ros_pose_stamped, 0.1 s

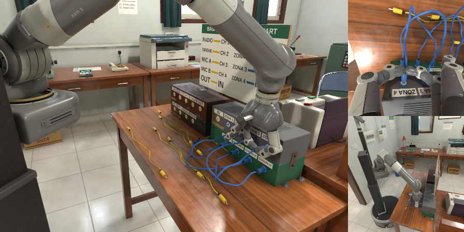R 341 -592 124, 14 4 -99, 62 78 12, 0, tips 0 -14 158, 30 102 174, 0 8 160, -30 96 176. Base. Camera -349 -600 494, 86 36 -37, 39 -92 0
pose: {position: {x: 0.3408, y: -0.5917, z: 0.1242}, orientation: {x: 0.332, y: 0.941, z: 0.042, w: 0.058}}
gripper: {position: 0.0000}
thumb: {thumb_x: 0.0000, thumb_y: -0.0139, thumb_z: 0.1577}
index: {index_x: 0.0303, index_y: 0.1018, index_z: 0.1741}
middle: {middle_x: 0.0000, middle_y: 0.0081, middle_z: 0.1597}
ring: {ring_x: -0.0303, ring_y: 0.0958, ring_z: 0.1761}
base: {forward: 0.0000, left: 0.0000, turn_left: 0.000}

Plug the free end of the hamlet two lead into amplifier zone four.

pose: {position: {x: 0.3481, y: -0.5971, z: 0.1251}, orientation: {x: 0.293, y: 0.953, z: 0.040, w: 0.066}}
thumb: {thumb_x: 0.0000, thumb_y: -0.0054, thumb_z: 0.1527}
index: {index_x: 0.0303, index_y: 0.1077, index_z: 0.1698}
middle: {middle_x: 0.0000, middle_y: -0.0051, middle_z: 0.1514}
ring: {ring_x: -0.0303, ring_y: 0.0961, ring_z: 0.1759}
